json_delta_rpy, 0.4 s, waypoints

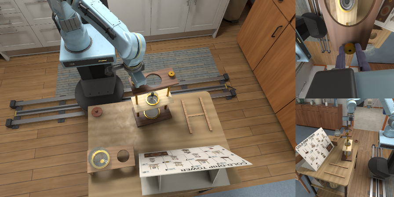R 523 294 1070, 0 0 -100, 95 30 0, 23. Base. Camera 1002 275 1742, -49 8 -87, 15 99 0

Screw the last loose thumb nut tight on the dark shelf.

{"arm": {"position": {"x": 1.5, "y": 9.9, "z": -0.6}, "rotation": {"roll": 0.0, "pitch": 0.0, "yaw": -50.0}, "grip": 0.21}, "base": {"forward": 0.0, "left": 0.1, "turn_left": 0.0}}
